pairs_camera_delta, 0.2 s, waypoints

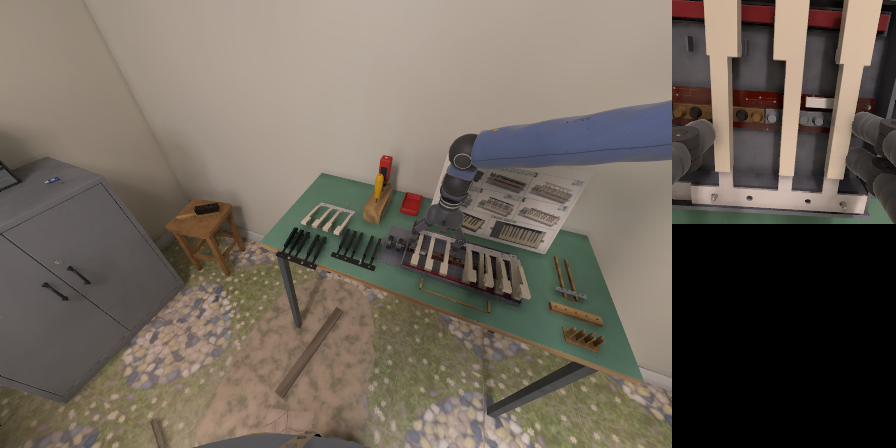R 345 72 881, 1 73 69, -91 -27 30, 105, tips 0 -66 177, 15 62 179, -15 62 178. Base. Camera 704, -1 -73 -69

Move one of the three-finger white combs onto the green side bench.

position x=+0 y=-8 z=-7 grip=-15 thumb thumb_x=+0 thumb_y=+13 thumb_z=+1 index index_x=+0 index_y=-11 index_z=+0 middle middle_x=+0 middle_y=-12 middle_z=+0 | base forward=+0 left=+0 turn_left=+0.0
